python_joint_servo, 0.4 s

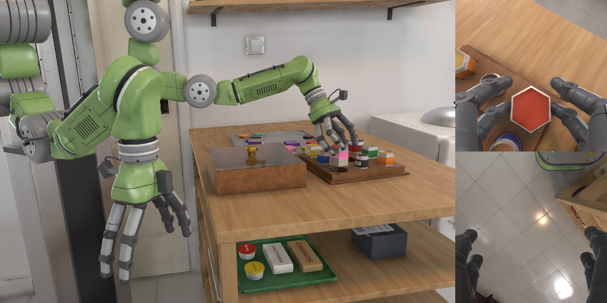R joints 10 -23 72 67 112 157 11, 451 -266 927, 0 0 -100, -1 100 0, 126, tips 18 -74 147, 18 74 147, -18 74 147, -18 -74 147. L joints 30 -10 75 39 55 -96 73, 605 375 949, 55 -17 -82, -30 -95 0, 45, tips 18 31 146, 18 -31 147, -18 -31 146, -18 31 147. Torso joints 729. Base. Camera 830 -648 1226, -49 83 -27, 87 50 -4
right.servo_j([0.183, -0.397, 1.255, 1.168, 1.956, 2.738, 0.195])
right.gripper.move(0.126)
right.move_thumb(0.018, -0.074, 0.147)
right.move_index(0.018, 0.074, 0.147)
right.move_middle(-0.018, 0.074, 0.147)
right.move_ring(-0.018, -0.074, 0.147)
left.servo_j([0.521, -0.170, 1.318, 0.681, 0.952, -1.675, 1.272])
left.gripper.move(0.045)
left.move_thumb(0.018, 0.031, 0.146)
left.move_index(0.018, -0.031, 0.147)
left.move_middle(-0.018, -0.031, 0.146)
left.move_ring(-0.018, 0.031, 0.147)
torso.move(0.729)
base.move(0.000, 0.000, 0.000)

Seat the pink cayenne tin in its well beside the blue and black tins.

left.servo_j([0.522, -0.170, 1.266, 0.681, 0.930, -1.613, 1.222])
left.move_middle(-0.018, -0.021, 0.144)
left.move_ring(-0.018, 0.021, 0.145)
